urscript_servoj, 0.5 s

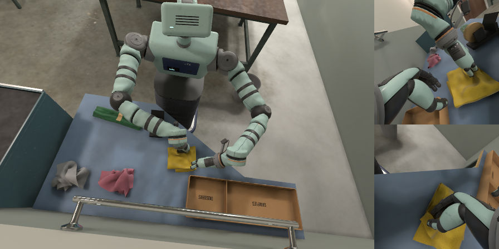R joints 100 24 -72 75 114 -92 15, 537 51 24, -5 -42 -90, 10 90 -43, 12, tips 13 28 105, 18 51 105, 4 52 105. L joints 78 58 -45 82 128 -78 -14, 624 153 99, -3 -15 -99, -34 93 -13, 28, tips 13 -20 104, 18 -60 105, 3 -60 105. Torso joints 118. Base. Camera 810 32 875, -44 5 -90, -11 99 11
servoj([1.7406, 0.4248, -1.2607, 1.3142, 1.9886, -1.6080, 0.2580]) # right
rq_move(218) # right
set_thumb([0.013, 0.028, 0.105]) # right
set_index([0.018, 0.051, 0.105]) # right
set_middle([0.004, 0.052, 0.105]) # right
servoj([1.3696, 1.0126, -0.7886, 1.4234, 2.2423, -1.3539, -0.2465]) # left
rq_move(168) # left
set_thumb([0.013, -0.020, 0.104]) # left
set_index([0.018, -0.060, 0.105]) # left
set_middle([0.003, -0.060, 0.105]) # left
set_torso([0.118])
set_base([0.000, 0.000, 0.0000])

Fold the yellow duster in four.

servoj([1.7220, 0.5156, -1.2155, 1.4247, 1.9681, -1.5475, 0.3020]) # right
rq_move(179) # right
set_thumb([0.013, 0.021, 0.104]) # right
set_index([0.018, 0.057, 0.105]) # right
set_middle([0.004, 0.058, 0.105]) # right
rq_move(167) # left
